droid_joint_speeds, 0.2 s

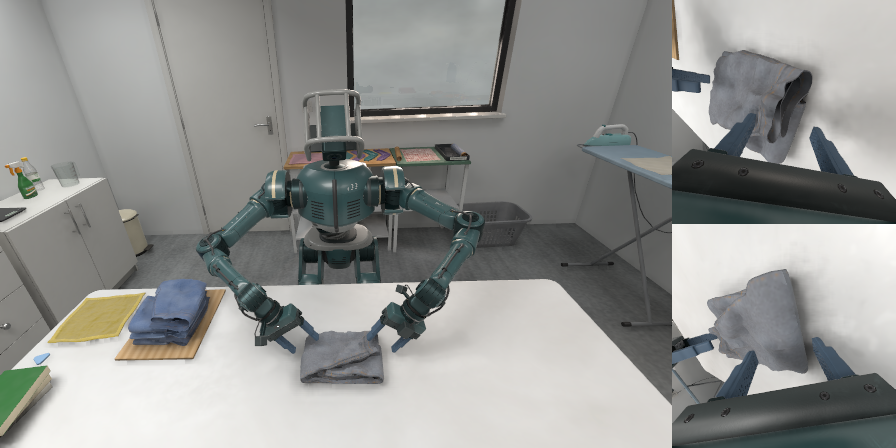R joints 68 37 -73 81 101 -69 -144, 528 -99 65, -1 58 -82, -1 -82 -58, 76. L joints 83 41 -95 80 117 -60 28, 532 128 63, -1 -56 -83, 0 83 -56, 76. Torso joints 291. Base. Camera 1217 28 803, -89 -2 -46, -1 100 -4

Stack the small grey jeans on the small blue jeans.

[-0.09, -0.07, -0.03, -0.05, -0.07, 0.09, -0.02, 0.31, -0.11, -0.08, -0.01, -0.07, -0.04, 0.09, -0.03, 0.31, 0.000, 0.000, 0.000, 0.00]
